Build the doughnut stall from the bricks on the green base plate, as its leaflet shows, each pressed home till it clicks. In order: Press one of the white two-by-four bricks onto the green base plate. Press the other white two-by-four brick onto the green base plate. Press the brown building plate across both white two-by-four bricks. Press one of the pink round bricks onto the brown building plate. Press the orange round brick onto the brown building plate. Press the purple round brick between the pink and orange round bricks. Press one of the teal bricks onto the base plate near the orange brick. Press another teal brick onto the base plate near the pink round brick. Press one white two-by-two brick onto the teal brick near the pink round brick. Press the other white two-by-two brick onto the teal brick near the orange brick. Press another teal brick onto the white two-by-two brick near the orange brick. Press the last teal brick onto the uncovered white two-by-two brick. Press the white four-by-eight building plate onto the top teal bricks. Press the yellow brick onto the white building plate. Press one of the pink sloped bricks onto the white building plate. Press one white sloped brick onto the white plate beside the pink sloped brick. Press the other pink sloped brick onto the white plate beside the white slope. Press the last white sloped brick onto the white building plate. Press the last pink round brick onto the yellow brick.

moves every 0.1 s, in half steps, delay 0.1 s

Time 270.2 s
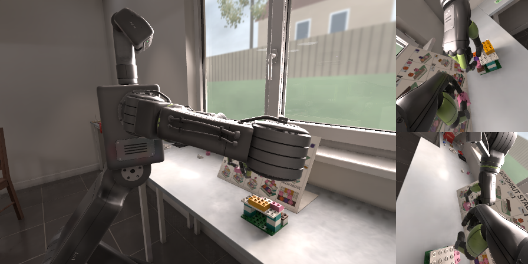C513 R540583430500600500491500600005t518532606i518562608m506544574r490540566l479539560e531526333 L540587457500600501416500554011t517471606i518436608m506455563r490457556l478458551e476539533

hold
hold
hold
hold
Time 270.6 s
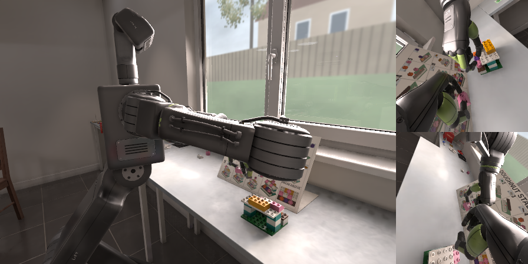C513 R541584430500600500491500600005t518532606i518562608m506544574r490540566l479539560e531526333 L541588457500600501416500554011t517471606i518436608m506455563r490457556l478458551e476539533

R501478496500502500500
R511462491500504500500
R532458474500512500500
R556464457500520500500 L498496499
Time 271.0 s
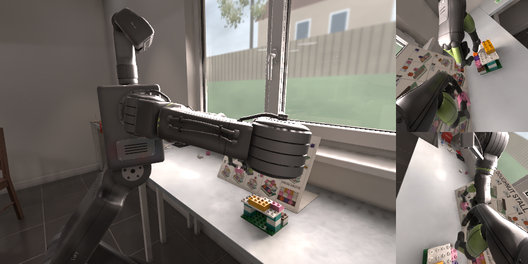C513 R544578427500600500496500600005t518532606i518562608m506543574r490540566l479539560e530523330 L540588458500600501416500554011t517471606i518436608m506455563r490457556l478458551e476539533

R568476442500526500500 L499480496
R576484436500528500500 L500464485500504500500
R578488435498530499500 L505462460500510500500
R578490435498530499500 L511470432500514500500
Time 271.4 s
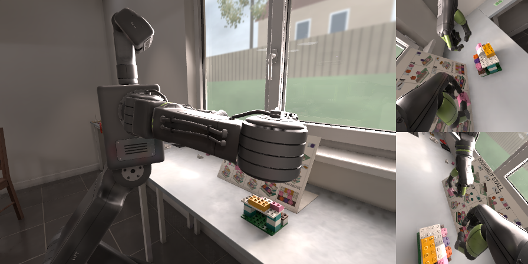C513 R558574416500600500513500599005t518532606i518562608m506543574r490540566l479539560e525522324 L541583455500600501417500556011t517471607i518436608m506455563r490457556l478458551e477538532

R578492435500530500500 L514484414500516500500
R575494438501528498500e491490489 L516492407498518499500
R560506450499522498500 L514498404498520499500
R543518464498516499500 L514500404499520498500
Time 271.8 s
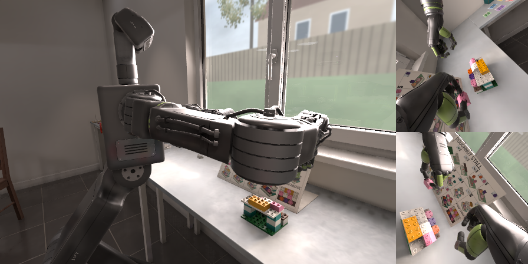C513 R576574402500600500534500594005t518532606i518562608m506543574r490540566l479539560e522520321 L544580436500600501425499566011t517471606i518436608m506455563r490457556l478458551e488537520

R522522481500510500500 L514502404501520498500e541496420
R505518495 L513506410500518500500e535496420
R498510499 L509518432498514499500e520510437
L503528459498508499500e507518460
